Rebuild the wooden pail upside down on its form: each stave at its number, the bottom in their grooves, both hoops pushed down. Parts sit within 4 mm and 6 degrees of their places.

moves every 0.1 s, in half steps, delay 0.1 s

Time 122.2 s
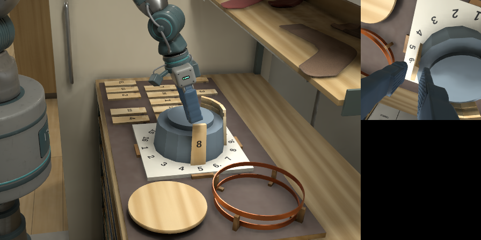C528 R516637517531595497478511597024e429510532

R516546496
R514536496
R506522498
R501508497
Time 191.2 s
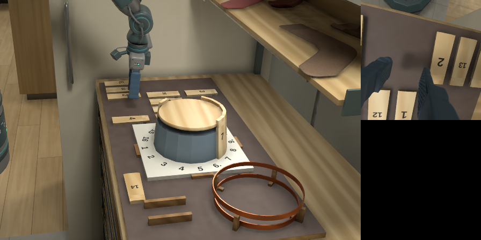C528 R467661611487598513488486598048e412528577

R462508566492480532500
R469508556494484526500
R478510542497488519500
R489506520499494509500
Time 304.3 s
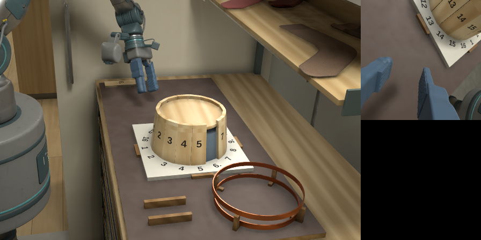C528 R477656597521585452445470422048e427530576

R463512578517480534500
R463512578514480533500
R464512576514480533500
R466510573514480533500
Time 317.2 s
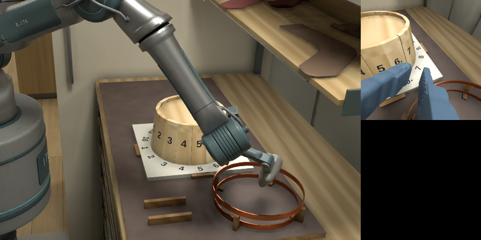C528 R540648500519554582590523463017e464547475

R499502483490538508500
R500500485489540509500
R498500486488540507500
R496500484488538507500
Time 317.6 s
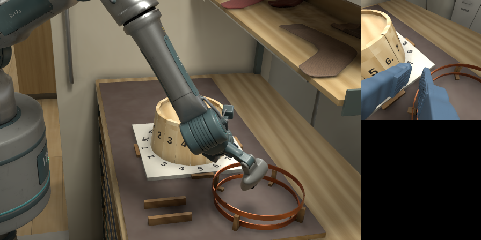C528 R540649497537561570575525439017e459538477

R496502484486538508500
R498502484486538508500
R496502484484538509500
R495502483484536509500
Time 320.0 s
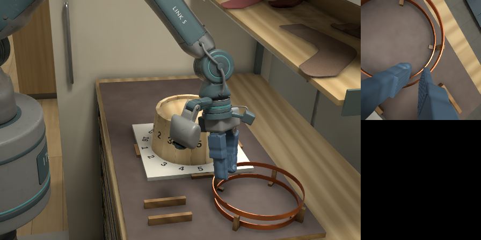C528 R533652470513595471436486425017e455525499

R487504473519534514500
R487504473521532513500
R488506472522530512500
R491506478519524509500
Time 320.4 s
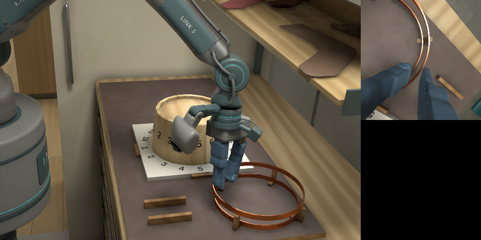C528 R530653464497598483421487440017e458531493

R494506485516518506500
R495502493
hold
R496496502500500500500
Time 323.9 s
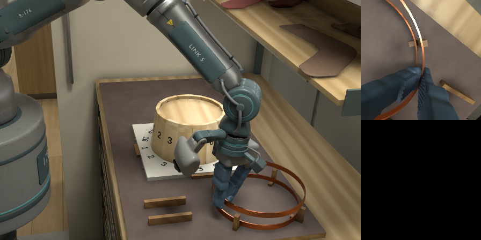C528 R531662460491599495414489450002e464540486

R473422548504488490500
R465424560504484490500
R462430570504482490500
R460436575501482493500
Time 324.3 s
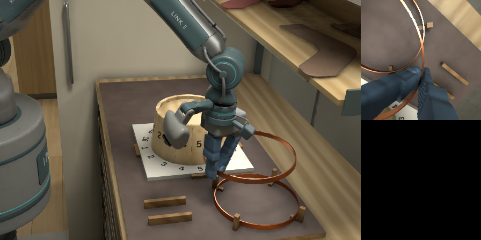C528 R525647470498600496418496442002e454527491

R458444581500480500500
R457450583497478508500
R455460584492478516500
R453464585485480521500
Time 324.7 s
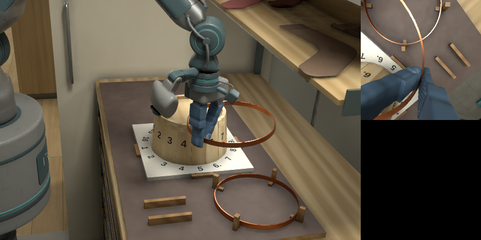C528 R517637486498600494428495431002e444515500

R451468585481482523500
R451470585481482521500
R450470584484480518500
R452470581486480512500
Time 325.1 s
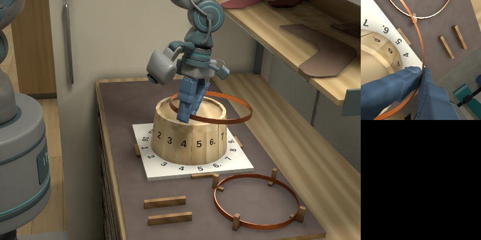C528 R508631503485597480440475424002e441512512

R461476566490484508500
R473486548495488504500
R486494523
hold
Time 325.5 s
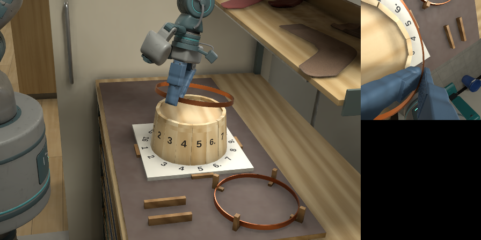C528 R501627516483594472450467420002e437510520

R497498499
R497498499502500499500
hold
R499514498
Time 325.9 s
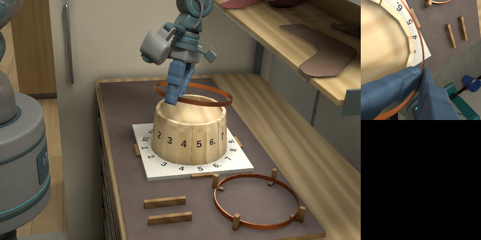C528 R501627516483595472450468420002e436510521

R501546493501500502500
R500564489
R498562490
R494544492
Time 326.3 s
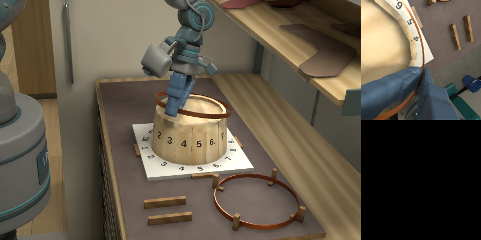C528 R502637515481594473450467420002e441513521

R493528494
R495514498500498500510
R497504499500498500507
hold
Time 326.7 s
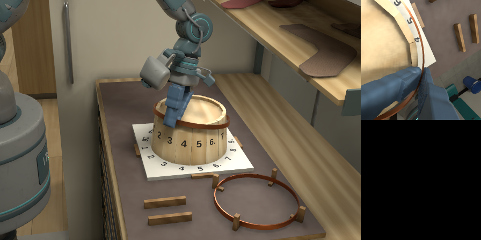C528 R501642514481594472451467420002e444515521

hold
hold
hold
hold
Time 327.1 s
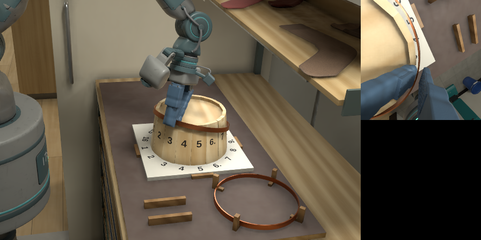C528 R501642514482594473451467419009e444515521

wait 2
R499498503
R499490503
R496482502
R495478498
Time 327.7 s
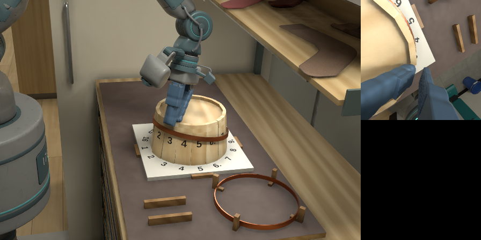C528 R501641514482595473451467419012e444515521

R494480496
hold
hold
hold
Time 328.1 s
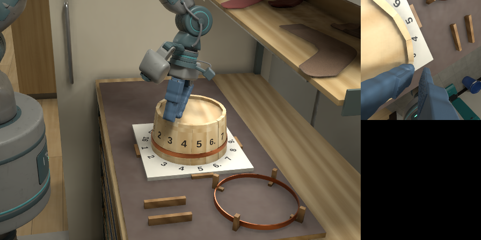C528 R501638513482594473451467419013e442513520

hold
R499494503497492499493
R502488506497480499500
R507482517495470498500
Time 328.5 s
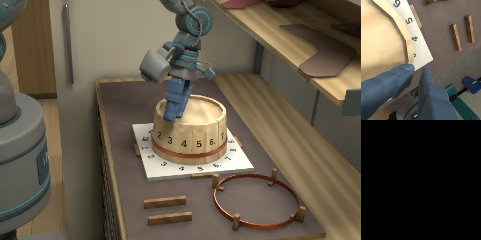C528 R501638514482594472452467419013e442513521

R513480525493464499500
R516480539493462499500
R520482548493460499500
R523482560493460499500
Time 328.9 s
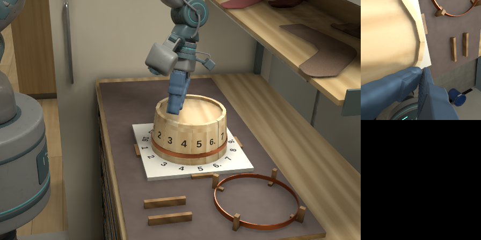C528 R503634518490593465472463411002e439512525

R526484567493460499500
R526486573493460499500
R527490580493460499500
R528494583493460499500
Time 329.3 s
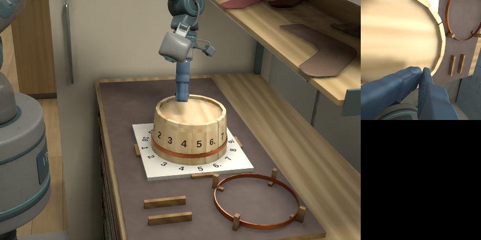C528 R509631532502591459497459409002e438513532

R532498586495462498500
R532506586495462498500
R533512584493460499500
R534524577493460499500
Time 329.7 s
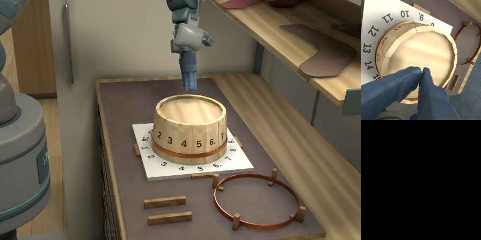C528 R516631550514589456521454414002e439516542

R539532568494460500500
R541546552496460500500
R543556536496460500500
R543570515496460500500
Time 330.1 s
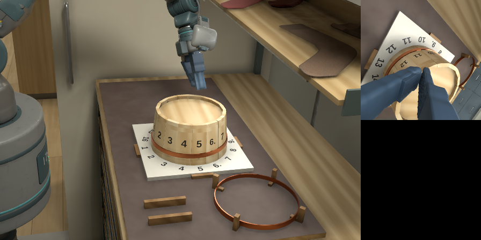C528 R524638564526586457544450426002e443524551

R540574496496462500500
R526562485496468500500
R513538484498478501500
R502516490500488500500
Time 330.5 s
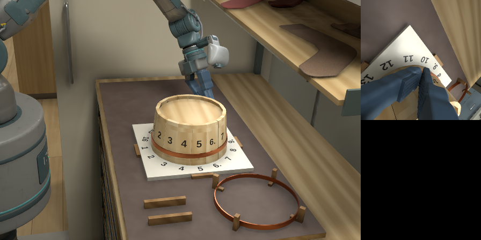C528 R532652566536585461562447442002e449532554

R500504494
hold
hold
hold
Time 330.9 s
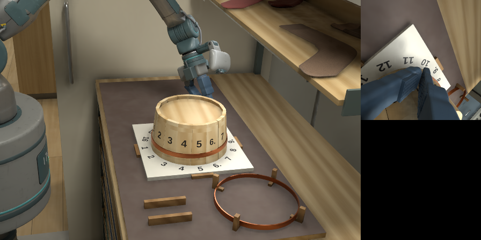C528 R532655565538585463565447446002e450532553

hold
hold
R500496494
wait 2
R499498498
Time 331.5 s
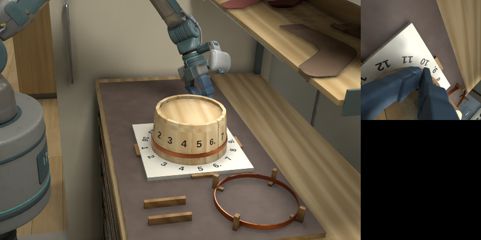C528 R532655564538585463565447445002e450532553

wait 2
R497506493501500497500
R494516492
R494520490
R497514493
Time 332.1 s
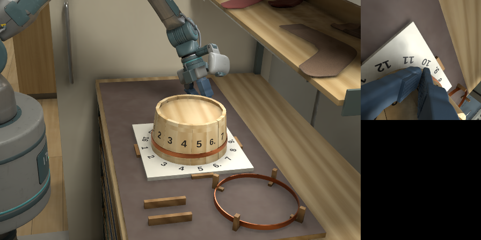C528 R532657563539585463564447445002e451532553

R498510494
R499510498
R499512498
R499510498
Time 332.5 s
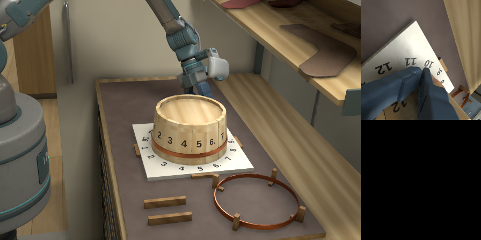C528 R532660563539584463564447445002e452534553

R499506498
hold
hold
hold
R497492499
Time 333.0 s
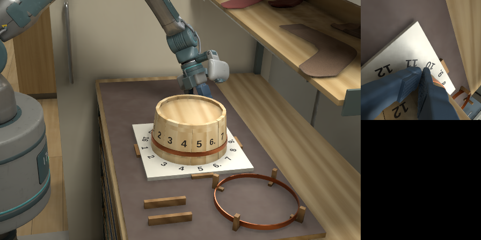C528 R532661563539584463564446445002e452535554

R499482503
R502468504
R502454506501498497500
R500436504505492491500
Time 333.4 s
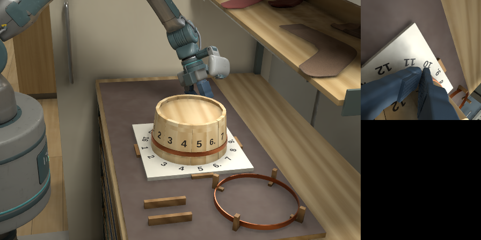C528 R532657564539584463564447445002e451534554

R496418500508484484500
R487404484511476480500
R477400466514472481500
R470408445514468486500
